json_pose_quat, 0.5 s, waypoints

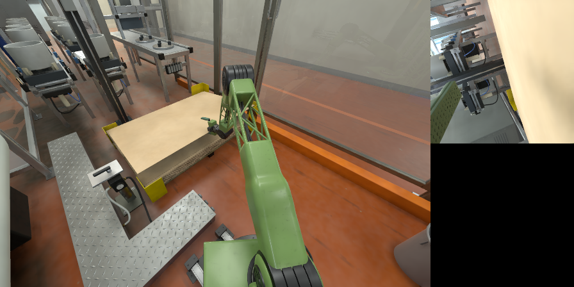R 1043 225 321, 73 62 -29, -22 -19 -96, 104. Base. Head -3 44. Camera 23 190 1089, 72 -4 -69, -5 -100 0
{"arm": {"position": [1.043, 0.225, 0.321], "rotation": [0.542, -0.728, 0.335, -0.252], "gripper": 0.104}, "base": [0.000, 0.000, 0.000], "head": [-0.053, 0.767]}

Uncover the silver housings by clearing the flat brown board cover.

{"arm": {"position": [1.040, 0.223, 0.247], "rotation": [0.484, -0.768, 0.355, -0.223]}, "base": [0.000, 0.000, -0.001], "head": [-0.052, 0.768]}
